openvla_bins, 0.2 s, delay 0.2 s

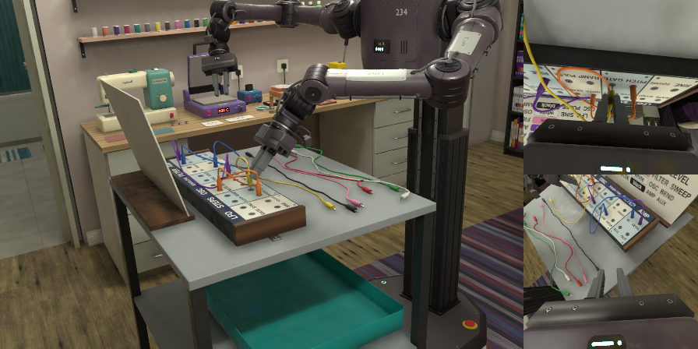R -130 -268 1621, 8 97 -24, -97 13 18, 22. L -20 -3 1226, -54 84 -3, 47 27 -84, 9. Base. Camera 491, -6 -94 -33

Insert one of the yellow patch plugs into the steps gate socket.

128 128 128 128 128 128 50 129 132 129 128 128 128 1 128 128 128
